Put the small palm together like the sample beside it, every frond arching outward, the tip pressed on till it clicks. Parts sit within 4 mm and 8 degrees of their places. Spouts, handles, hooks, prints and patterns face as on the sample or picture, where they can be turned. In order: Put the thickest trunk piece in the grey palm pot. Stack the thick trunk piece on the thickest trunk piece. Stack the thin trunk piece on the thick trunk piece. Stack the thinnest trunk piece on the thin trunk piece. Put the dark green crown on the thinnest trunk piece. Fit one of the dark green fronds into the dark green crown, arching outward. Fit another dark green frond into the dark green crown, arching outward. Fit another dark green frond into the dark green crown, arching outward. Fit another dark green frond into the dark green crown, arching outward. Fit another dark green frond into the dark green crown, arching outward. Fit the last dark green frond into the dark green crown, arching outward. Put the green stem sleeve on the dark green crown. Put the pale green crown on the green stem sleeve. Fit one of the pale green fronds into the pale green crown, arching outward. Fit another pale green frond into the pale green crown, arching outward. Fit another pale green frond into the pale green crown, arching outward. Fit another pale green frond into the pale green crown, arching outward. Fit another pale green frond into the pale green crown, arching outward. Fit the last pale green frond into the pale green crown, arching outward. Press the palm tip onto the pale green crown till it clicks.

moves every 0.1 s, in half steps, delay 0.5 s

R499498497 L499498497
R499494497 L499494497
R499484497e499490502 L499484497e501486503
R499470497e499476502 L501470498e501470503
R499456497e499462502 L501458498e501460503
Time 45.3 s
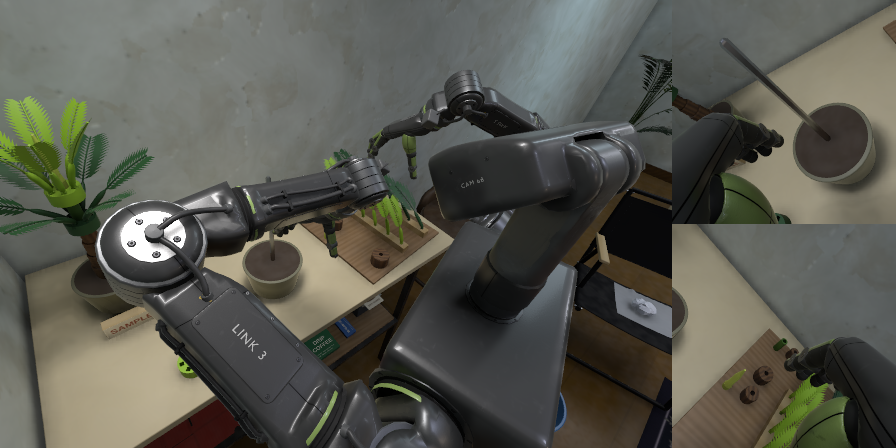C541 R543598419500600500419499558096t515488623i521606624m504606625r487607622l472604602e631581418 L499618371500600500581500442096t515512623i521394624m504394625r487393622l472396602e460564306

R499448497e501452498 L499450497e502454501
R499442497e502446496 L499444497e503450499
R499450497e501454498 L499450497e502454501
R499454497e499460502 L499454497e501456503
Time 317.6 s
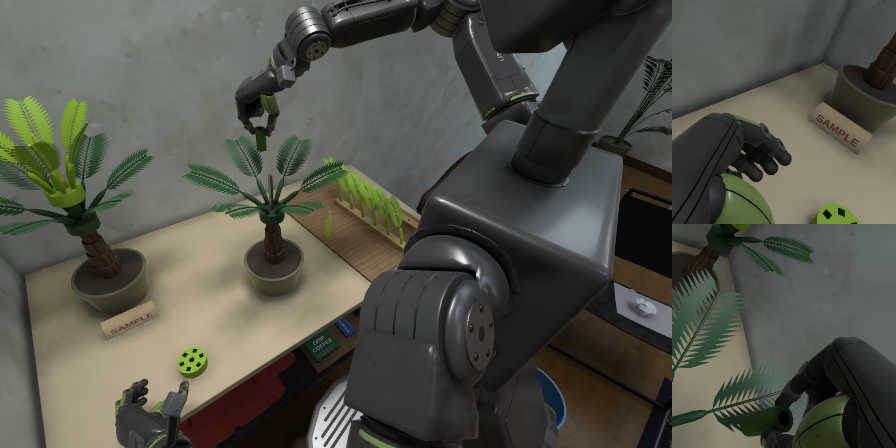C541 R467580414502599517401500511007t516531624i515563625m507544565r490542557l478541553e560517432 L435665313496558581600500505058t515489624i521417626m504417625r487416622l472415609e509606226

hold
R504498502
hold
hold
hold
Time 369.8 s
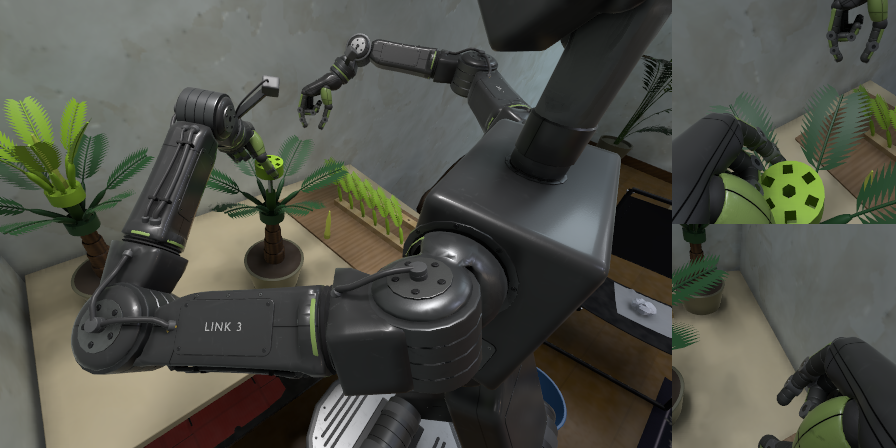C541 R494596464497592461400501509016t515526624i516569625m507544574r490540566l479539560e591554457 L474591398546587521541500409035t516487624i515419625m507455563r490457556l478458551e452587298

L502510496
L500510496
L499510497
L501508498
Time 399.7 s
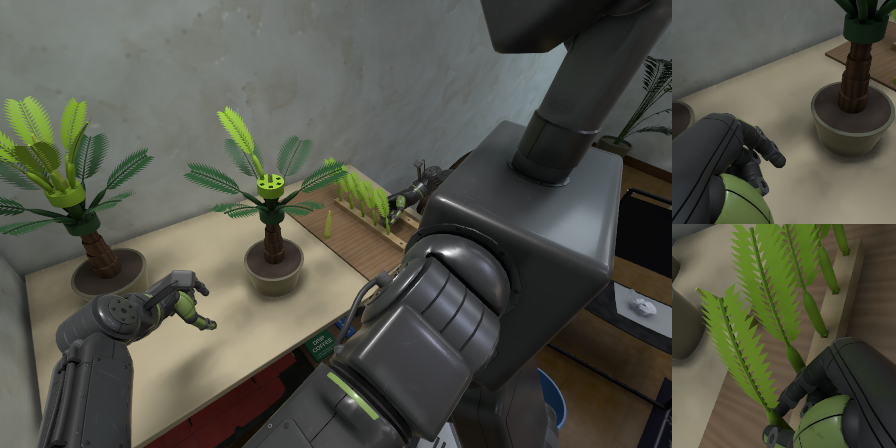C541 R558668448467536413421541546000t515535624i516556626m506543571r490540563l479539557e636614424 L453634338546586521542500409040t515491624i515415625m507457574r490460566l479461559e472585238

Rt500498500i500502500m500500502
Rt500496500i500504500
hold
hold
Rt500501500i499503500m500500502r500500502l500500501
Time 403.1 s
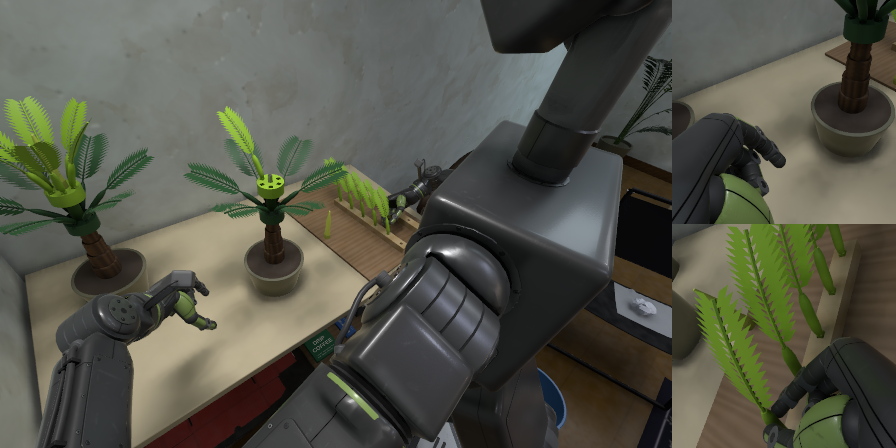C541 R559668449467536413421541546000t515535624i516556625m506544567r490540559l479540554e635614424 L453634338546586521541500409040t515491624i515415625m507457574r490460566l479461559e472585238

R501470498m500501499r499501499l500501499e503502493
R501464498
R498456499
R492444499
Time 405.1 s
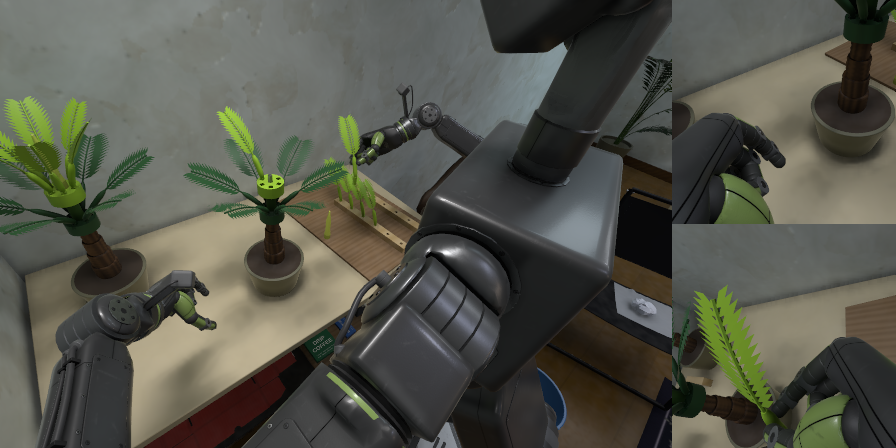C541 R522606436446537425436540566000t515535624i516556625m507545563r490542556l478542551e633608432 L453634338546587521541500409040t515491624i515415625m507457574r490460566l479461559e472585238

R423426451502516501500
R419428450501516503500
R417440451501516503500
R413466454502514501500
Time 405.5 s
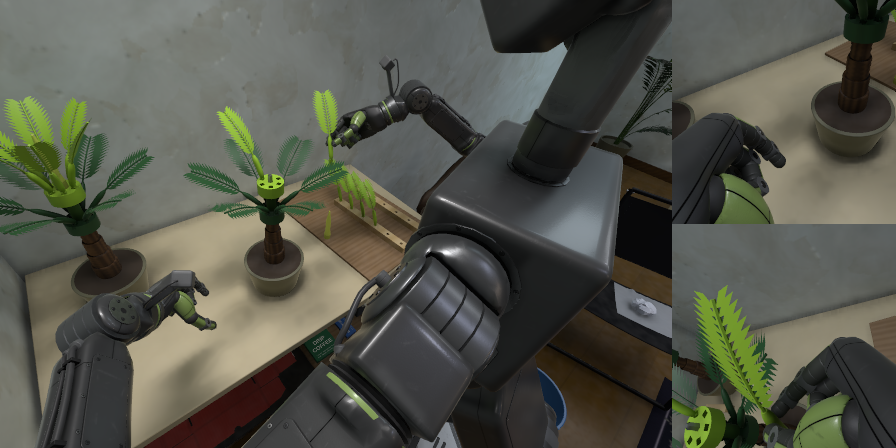C541 R505588427437537432444539573000t515535624i516556625m507545563r490542556l478542551e617604443 L453634338546587521541500409040t515491624i515415625m507457574r490460566l479461559e472585238

R423500460502512501500
R455540478499508502500
R485560495499506502500
R501552503t502511496r500501500
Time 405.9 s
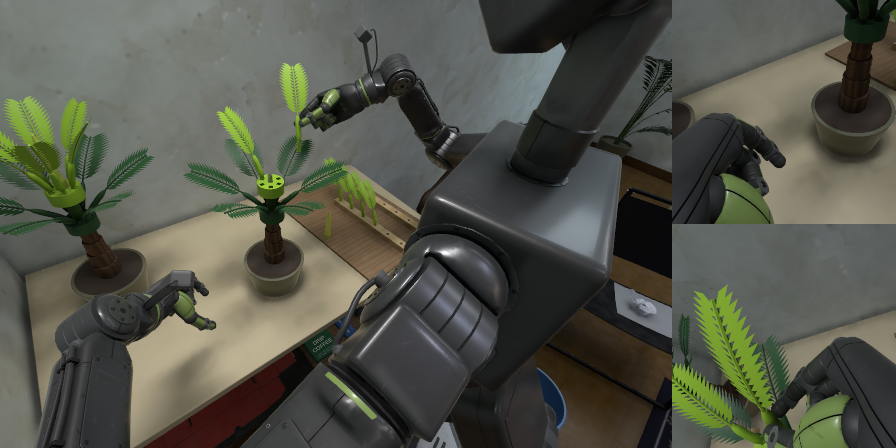C541 R489575418430537439451538579000t515535624i516556625m507545563r490542556l478542551e586600449 L453635338546586521541500409040t515491624i515415625m507457574r490460566l479461559e472585238

R506532502500502500500
hold
hold
R501498498
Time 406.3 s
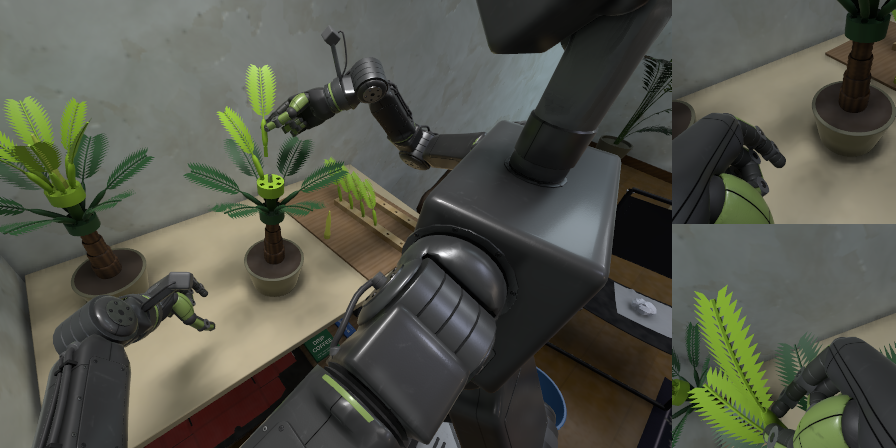C541 R472577410425537446459538583000t515535624i516556625m507545563r490542556l478542551e567600444 L452635337546586521541500409040t515491624i515415625m507457574r490460566l479461559e472584238

hold
R507498499t502514496i502487496
R514500493500502500500i502487495
R517502490i502486495
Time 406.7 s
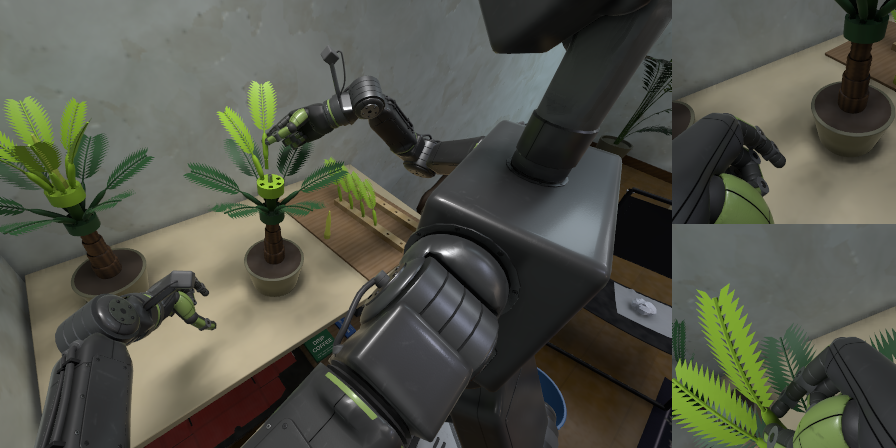C541 R472583410424537447460537584000t515535624i516556625m507545563r490543556l478542551e570605442 L453635338546586521541500409040t515491624i515415625m507457574r490460566l479461559e472584238

R513508490502502501500
R509508493
R505504498t502514495
hold
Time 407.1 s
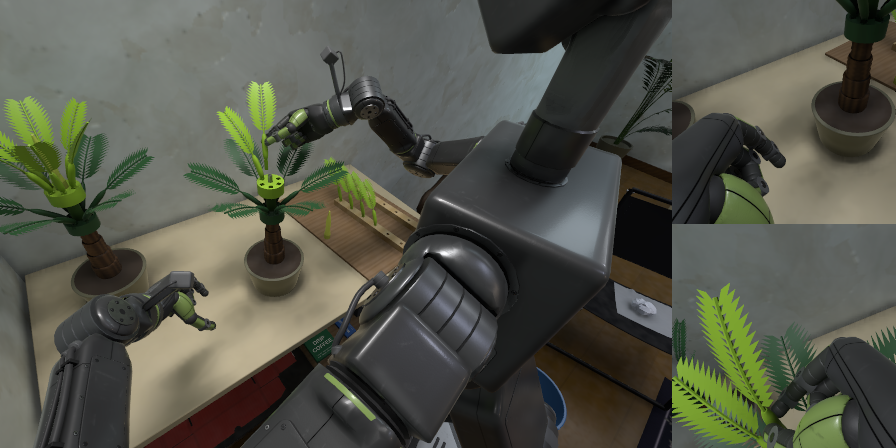C541 R473583410424538447460537584000t515536624i516556626m507545563r490543556l478542551e570605442 L453635338546586521542500409040t515491624i515415625m507457574r490460566l479461559e472584238

hold
hold
hold
R504498500
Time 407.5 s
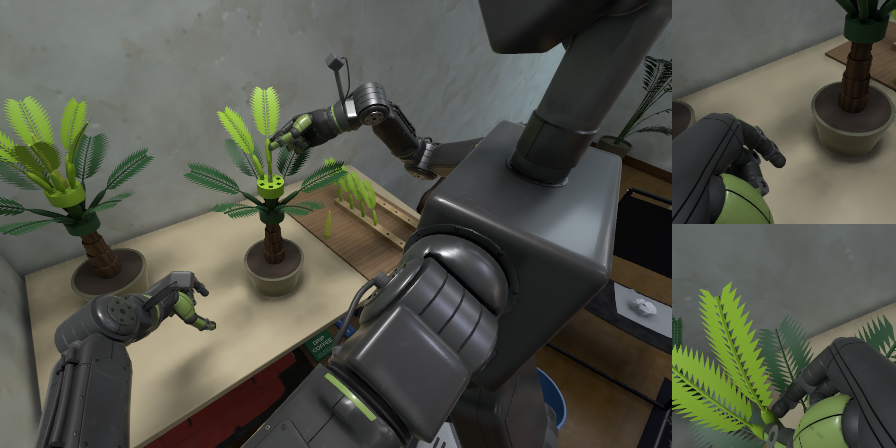C541 R475585408423538448461537585000t515536624i516556626m507545563r490543556l478542551e571606442 L453635337546586521541500409040t515491624i515415625m507457574r490460566l479461559e472584238

hold
R506498501
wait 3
R503498499501502503500
R503500499505502504500
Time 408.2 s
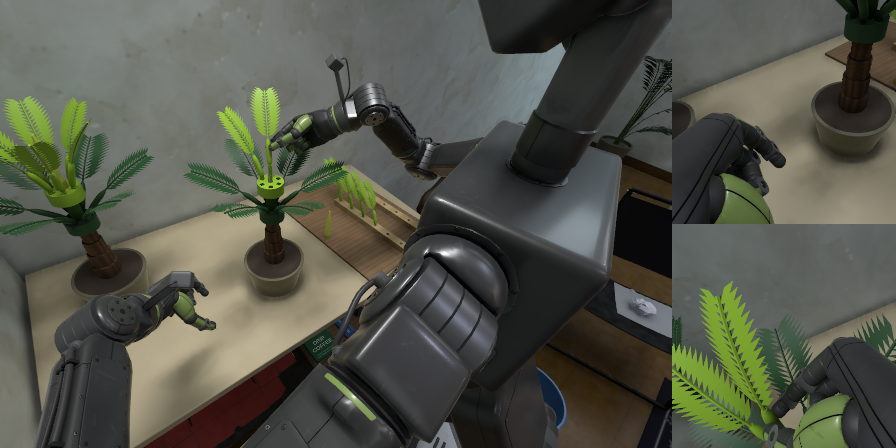C541 R475585408423538448461537585000t516536624i516556626m507545563r490543556l478542551e572607442 L453635338546586521541500409040t515491624i515415625m507457574r490460566l479461559e472584238

R503504499
R502508501
R504510502498500499500
R504508502496500498500
R504506502496500498500e504498502
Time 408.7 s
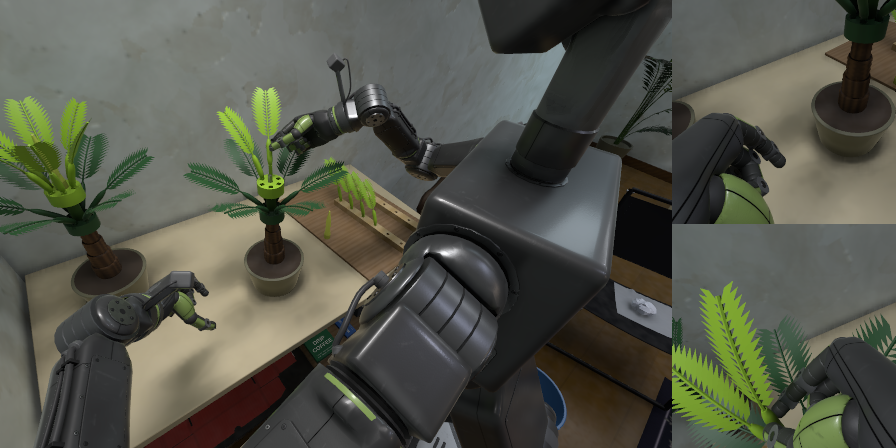C541 R475585408422537449461535585000t516536624i516556626m507545563r490543556l478542551e572607442 L453635338546586521541500409040t515491624i515415625m507457574r490460566l479461559e472584238

R502506501e503498503
R502504501498500499500e502500501
hold
hold
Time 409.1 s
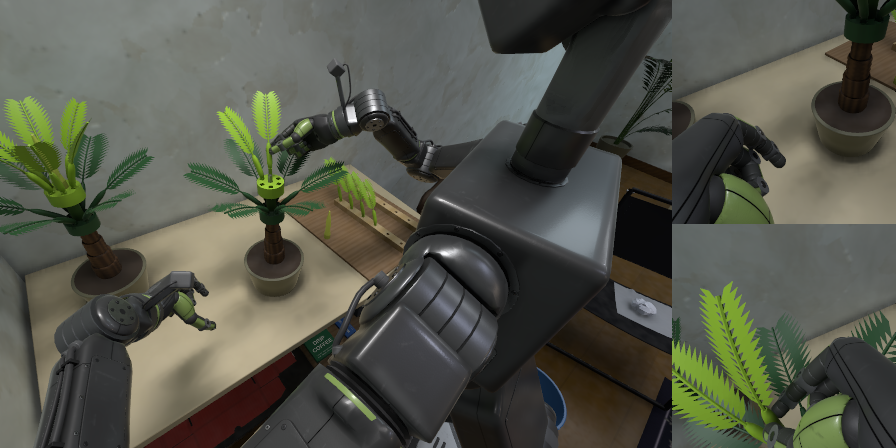C541 R475587408422538449461535585000t516536624i516556626m507545563r490543556l478542551e573608441 L453635338546586521542500409040t515491624i515415625m507457574r490460566l479461559e472584238

hold
Rt500512496
R503498499502500501500
Rt500511496i502488495
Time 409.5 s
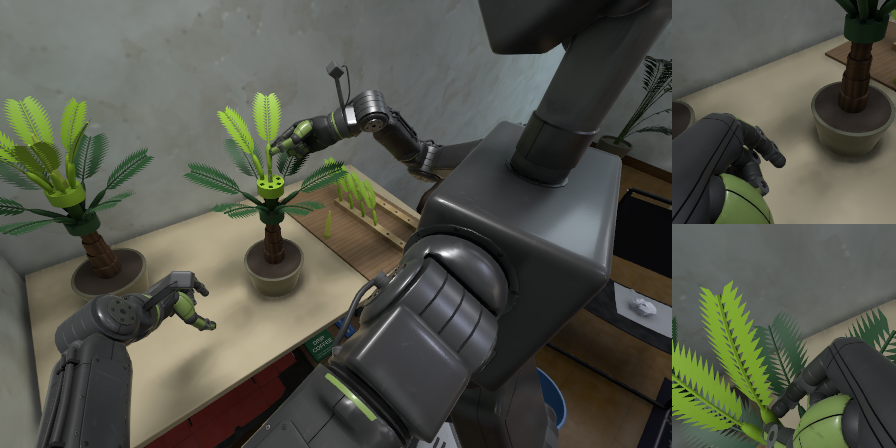C541 R475588408423537449462537585000t516536624i516556626m507545563r490543556l478542551e574608442 L453635338546586521541500409040t515491624i515415625m507457574r490460566l479461559e472585238

hold
Ri502488496
Ri502489496
Rt500509497i501492497
Rt500503499i500497499
Rt500499500i500501500
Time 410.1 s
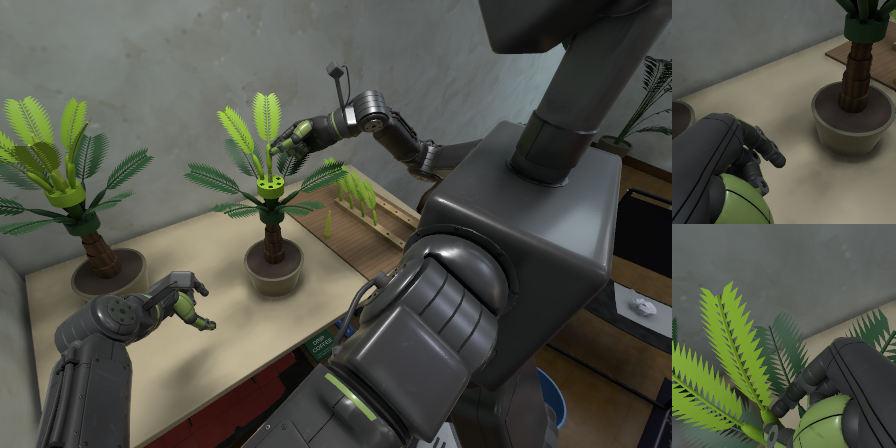C541 R475588408422537449462536585000t516535624i516556625m507545563r490543556l478542551e574608442 L453635338546586521542500409040t515491624i515415625m507457574r490460566l479461559e472584238

Rt500497500i500503500
Rt500496500i500503500
hold
Rt500499500i499503500m500500502r500499502l500499501
Rm500498504r500497503l500499503
Rm500498508r500498506l501498506
Ri500501500m500499504r500499504l500500504
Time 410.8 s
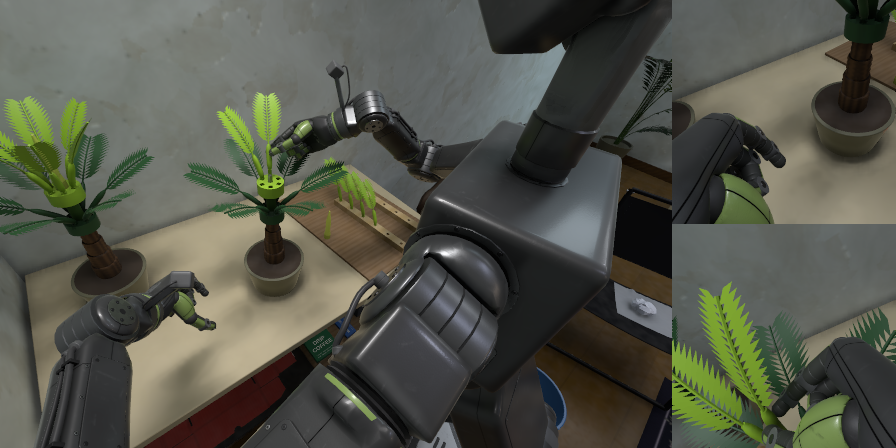C541 R475588408422537449462536585003t516534624i516558626m507545563r490543556l478542551e574608442 L453635338546586521541500409040t515491624i515415625m507457574r490460566l479461559e472584238

R503496499i500501500r500500503l500500502
R501496498m500500502r500500502l500500502
Rr500500502
R500498500r500500502
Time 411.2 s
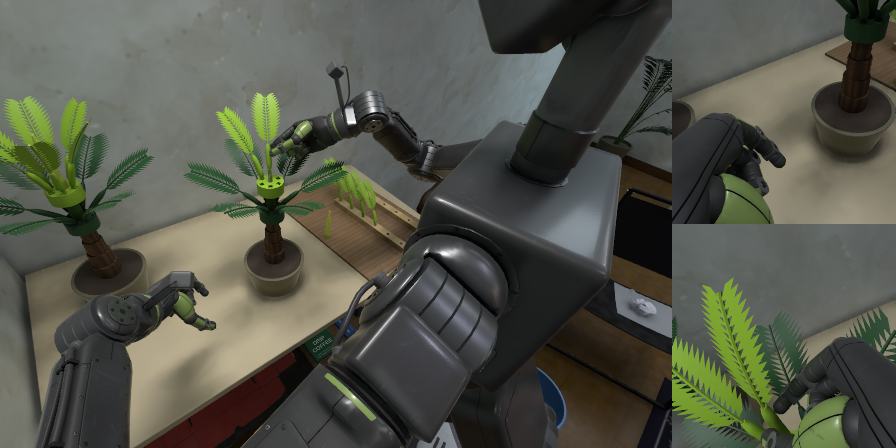C541 R475588408423537449462536585007t515531624i516560626m507545564r490542557l478541551e574608441 L453635338546586521541500409040t515491624i515415625m507457574r490460566l479461559e472584238

R502498501m499500502r500500502l501500502
Rm499500502r500500502
Rm500500502r500500502
Rt499504500i500495500m500500502l500499501
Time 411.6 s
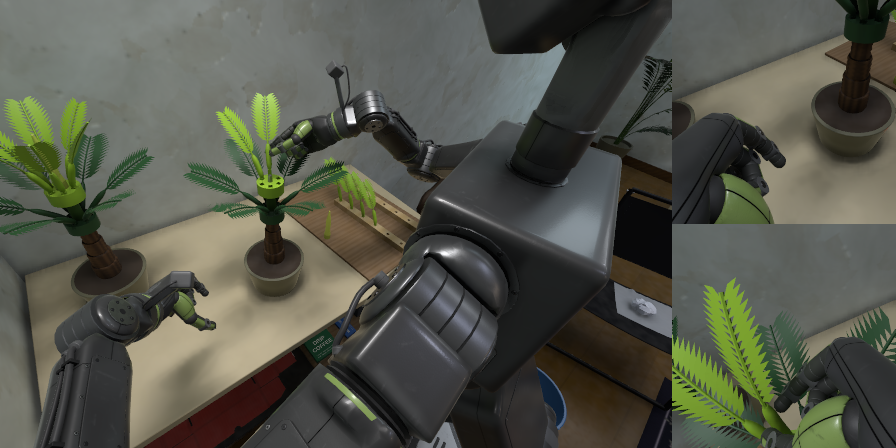C541 R474588408422537449462536585006t515531624i515562626m507544569r490540562l478540556e573608441 L453635338546586521541500409040t515491624i515415625m507457574r490460566l479461559e472584238

hold
Ri501494500
Rt500503500i501494500
Rt501502500i501496499
Rt501507498i501493497m500500498r500500498l501500499
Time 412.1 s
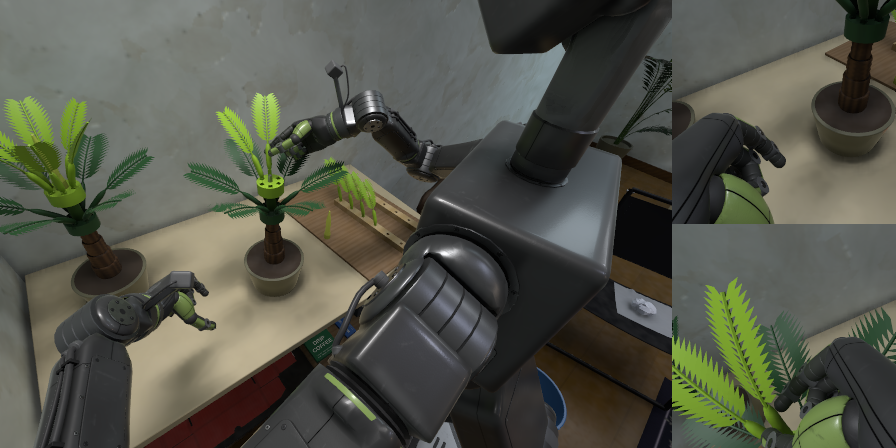C541 R474588408422537449462536585006t515531624i515563626m506543573r490540565l479540559e573608441 L453635338546586521542500409040t515491624i515415625m507457574r490460566l479461559e472584238

Rt501511496i501490495m500500497r500500497l501501497
Rt501512496m500500497
Rt501512496i502489496m500500497r500500497
Rm500500497r500500497l501500498
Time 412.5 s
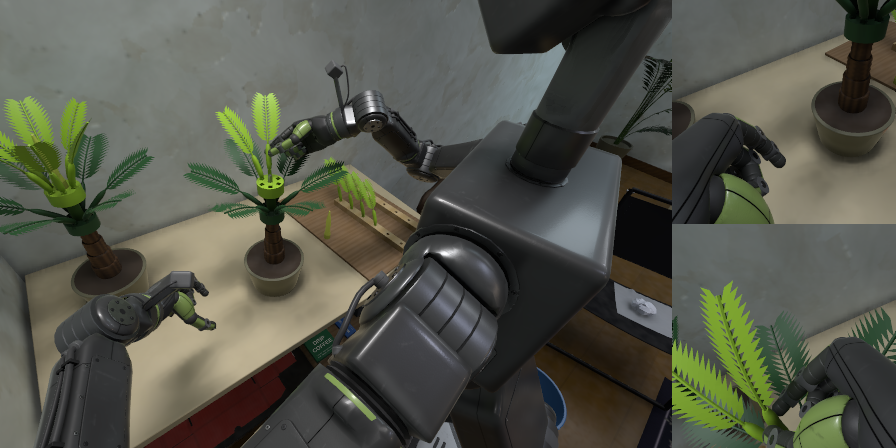C541 R474588408422537449462536585001t515534624i516558626m506543574r490540566l478539559e573608441 L453635338546586521541500409040t515491624i515415625m507457574r490460566l479461559e472584238

Rt501511497m500500497l500500498
Rm500500497r500500497l500500498
Rm500500497l500500498
Rt501508498i501492498m500500498
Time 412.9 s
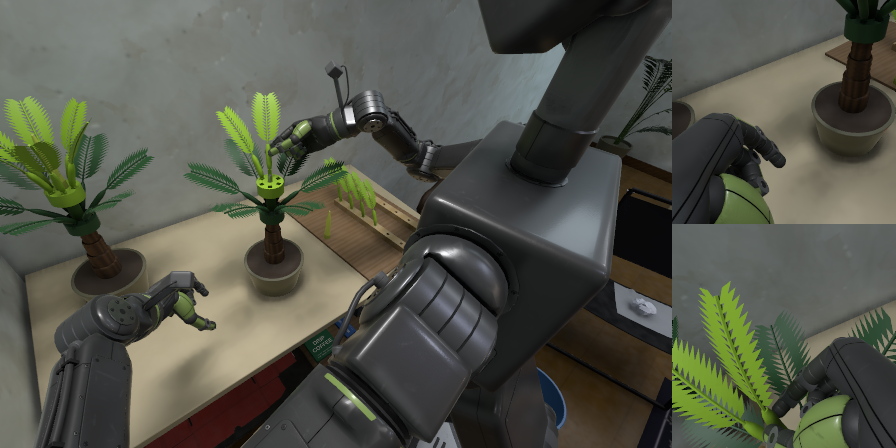C541 R474588408423537449462536585000t515535624i516557625m506543572r490540563l479540557e573608441 L453635338546586521542500409040t515491624i515415625m507457574r490460566l479461559e472584238

Rt500503499i500497499m500500501r500500501l501500500
Rt500499500i500501500l500500501
Rt500497500i500503500
Rt500497500l500500501
hold
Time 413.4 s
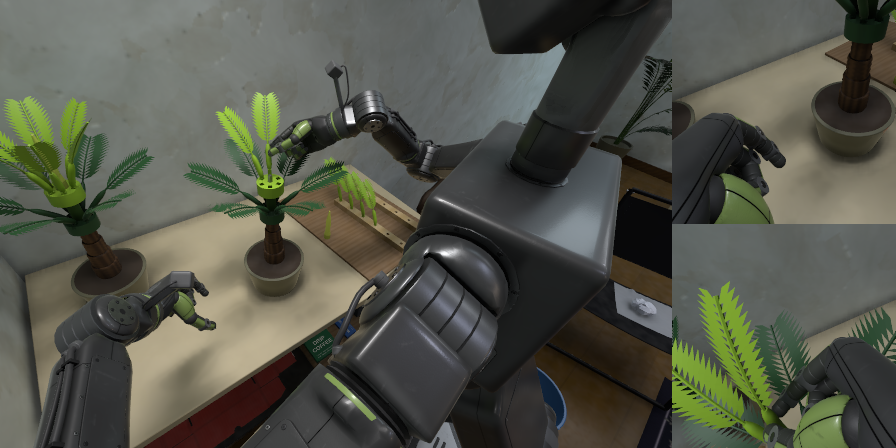C541 R474588408423537449462536585000t515535624i516557625m506544567r490540560l479540554e573608441 L453635338546586521541500409040t515491624i515415625m507457574r490460566l479461559e472584238

Rt500499500i499502500m500500501r500500501l500500501
Ri499502500m500500502r500500502l500500502
Rm500500502
Ri500502500m500500502r500500502
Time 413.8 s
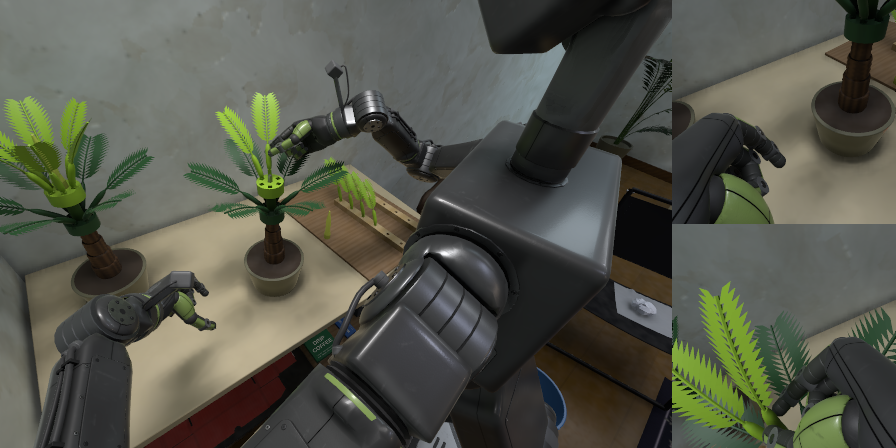C541 R474588408422537449462536585002t515534624i516558626m506544568r490540560l478540554e573608441 L453635338546586521541500409040t515491624i515415625m507457574r490460566l479461559e472584238

R500498500m500500502r500500502l500500502
Rm500500502r500500502
R501498498m500500502r500500502
R501498498m500500502r500500502l501500501
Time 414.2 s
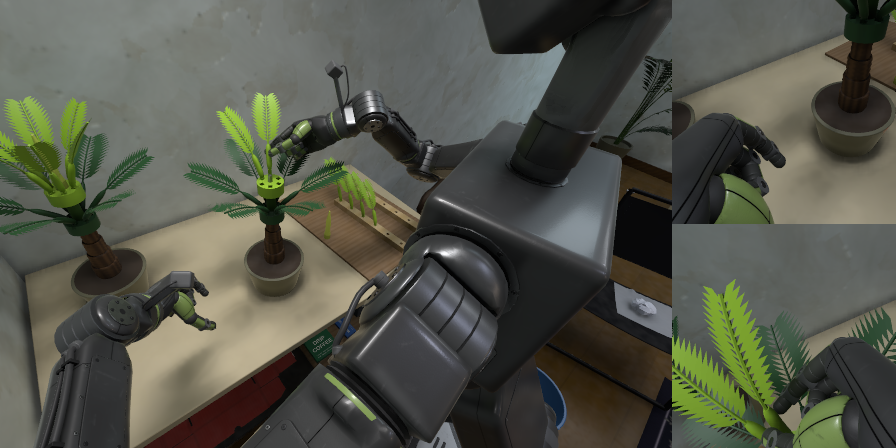C541 R474588408422537449462536585005t515532624i515560626m506544569r490540561l478540556e573608441 L453635338546586521541500409040t515491624i515415625m507457574r490460566l479461559e472584238

Rm500500502
hold
Rl500499501
Rt500505500i500495500
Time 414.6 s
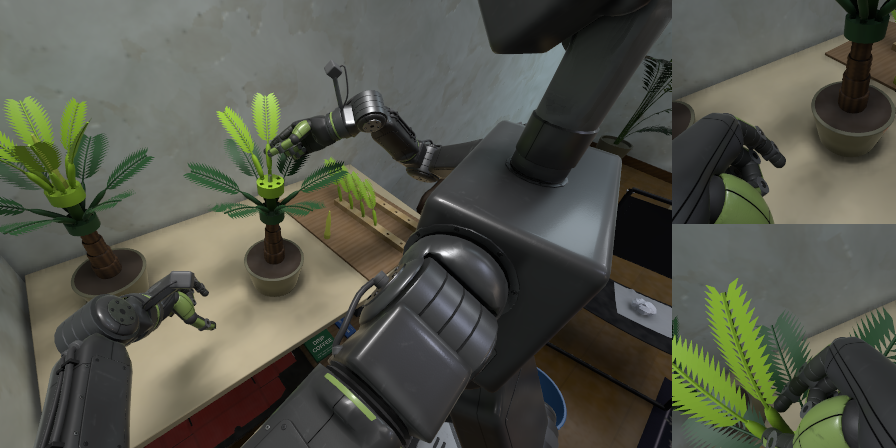C541 R474588408423537449462536585006t515532624i516562625m506544572r490540564l478540558e573608441 L453635338546586521541500409040t515491624i515415625m507457574r490460566l479461559e472584238

hold
Ri500494500
Rt500501500i500498500
Rt501505498i501494498m500500499r500500499l500500499
Rt501509497i502490496m500500497r500500497l501500497
Rt501512496i502488496
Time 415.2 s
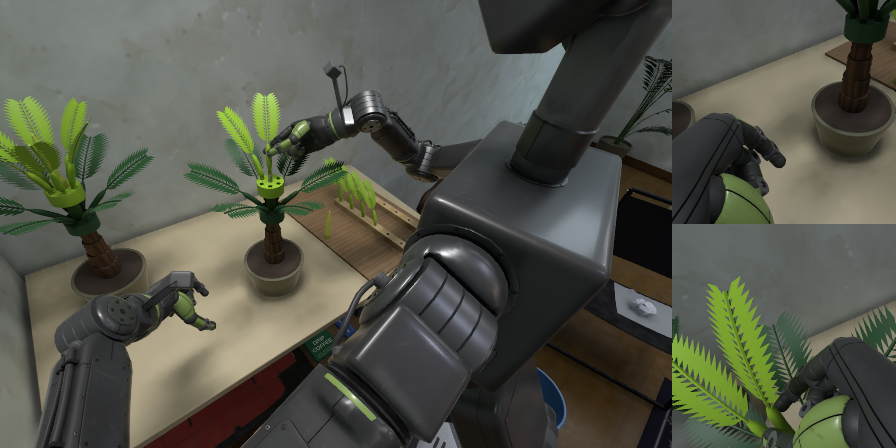C541 R473588407422537449462536585006t515532624i516562626m506544574r490540566l479539559e572608441 L453635338546586521541500409040t515491624i515415625m507457574r490460566l479461559e472584238

Ri502490496m500500497r500500497l501501497
Ri501489496m500500497r500500497l501501497
Rm500500497
Rm500500497r500500497l500500498
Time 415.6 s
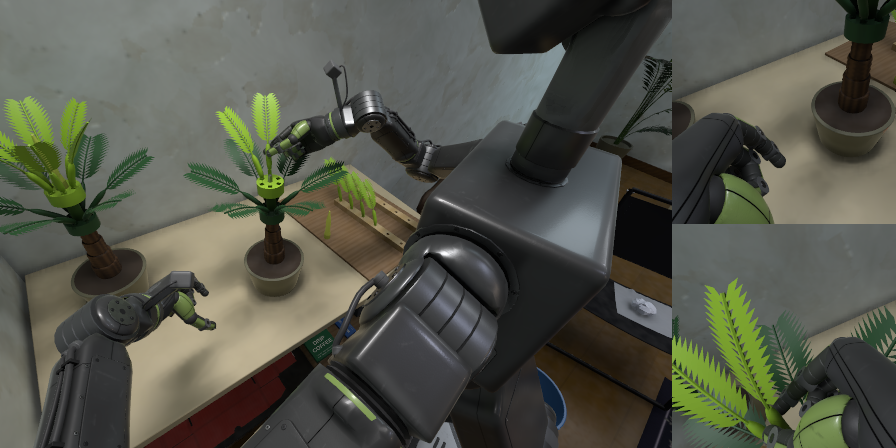C541 R473588407422537449462536585001t515535625i516559626m506544574r490540566l478539560e572608441 L453635338546586521541500409040t515491624i515415625m507457574r490460566l479461559e472584238

Rt502514496i502487496m500500497r500500497l500500498
R504498500500498500500t502518494i503484494m500500497l500500498
R504500500t502518493i503483493m500500497r500501498l500501498
Rt502519493i503481492m500500497
R502502501m500500497r500501499l500501499
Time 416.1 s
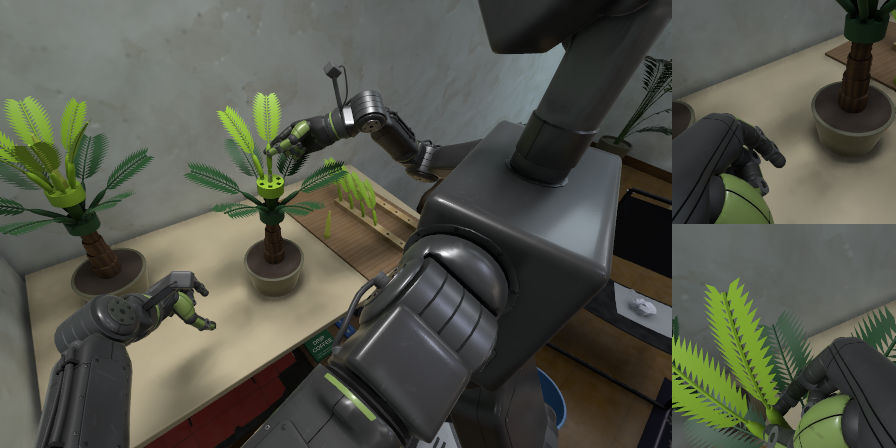C541 R473588407423537449462536585000t515535624i516557625m507544569r490540561l479540555e572608441 L453635338546586521542500409040t515491624i515415625m507457574r490460566l479461559e472584238

R502508501498498499500i503482493m500501498r499501499l500501499
R504512500t502518493
R504514500498500499500
R503516499r500501499
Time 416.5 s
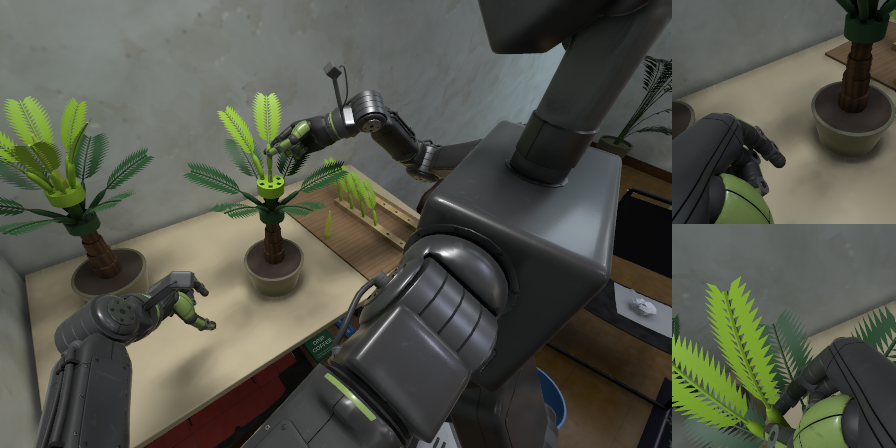C541 R474588407423537448461536585000t515536624i516557625m507544566r491540558l479540552e573608441 L453635338546586521541500409040t515491624i515415625m507457574r490460566l479461559e472584238

R503516497
R503516497
R503512499
R503510499
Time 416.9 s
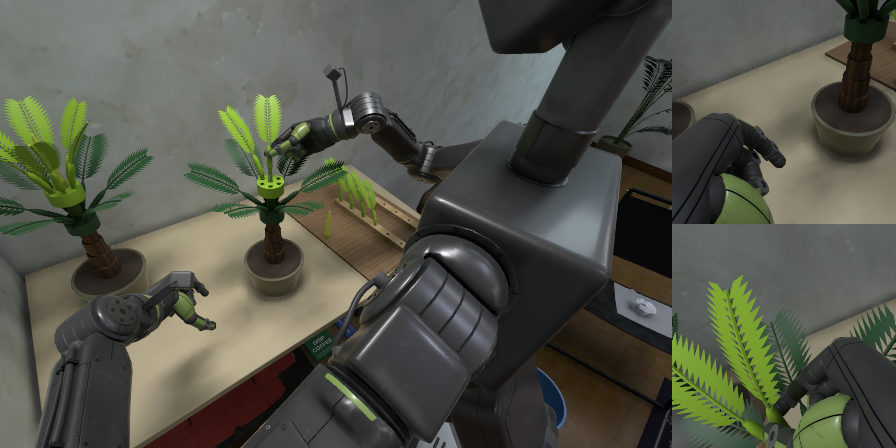C541 R474589408423537448460537584000t516536624i516557625m507545563r490541557l478541551e574609441 L453635338546586521541500409040t515491624i515415625m507457574r490460566l479461559e472584238

hold
hold
R503502497
R503498497501500498500
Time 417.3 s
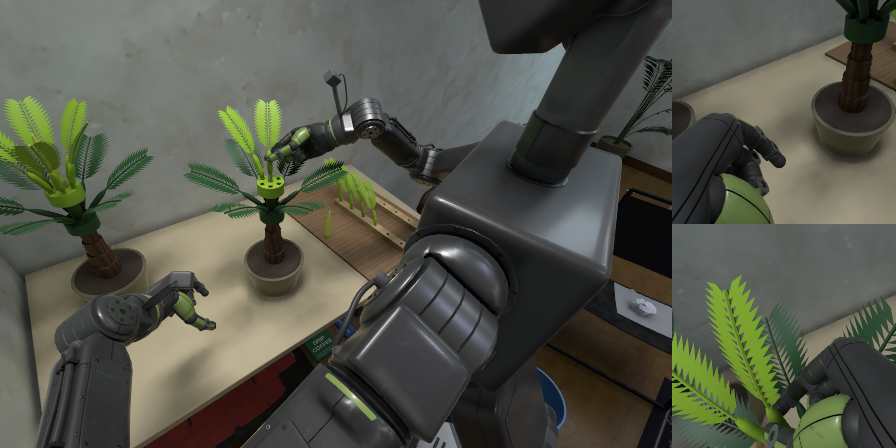C541 R474592407423537448460537584000t516536624i516557625m507545563r490542556l478541551e575610440 L453635338546586521542500409040t515491624i515415625m507457574r490460566l479461559e472584238

R503496499
R503498499
hold
hold
Rt501509497i502490497
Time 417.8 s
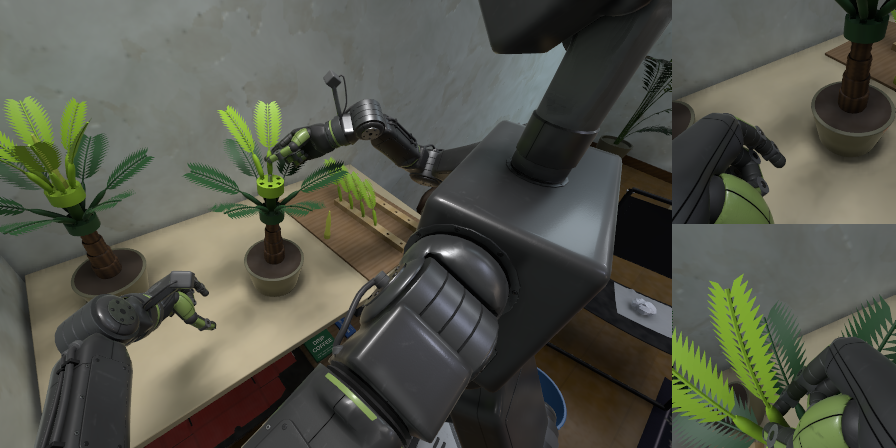C541 R474592407423537448460537584000t516536624i516557625m507545563r490542556l478541551e575611440 L453635338546586521541500409040t515491624i515415625m507457574r490460566l479461559e472585238

Rt501500500i500499500
Rt500498500i500502500
Rt500496500i499504500
Rt499493500i499508500m500500502r500499502l500499501
Rt499492500i499508499m500501504l500499504
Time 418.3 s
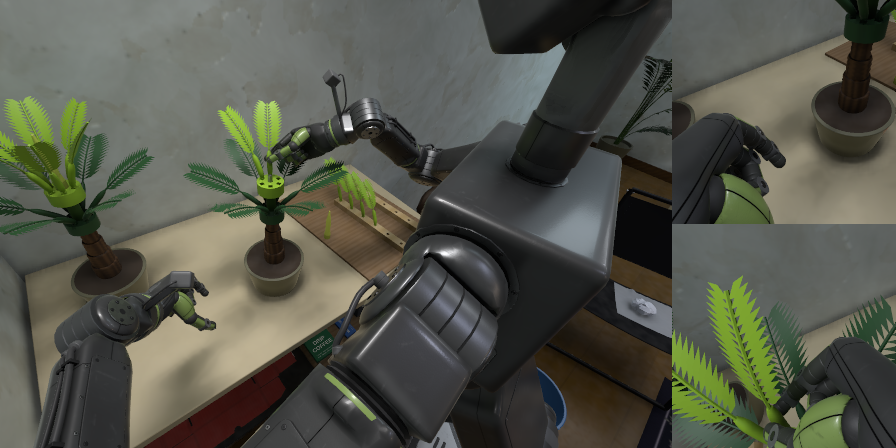C541 R474592407423537448461537584000t515536624i516557625m507545563r490542556l478541551e575610440 L453635338546586521541500409040t515491624i515415625m507457574r490460566l479461559e472584238

Rt500495500i500505499m500500505r500499506l500499503
Ri500502500m499499508r500499504l501499506
Rm500497505
Rm500499504r500500502
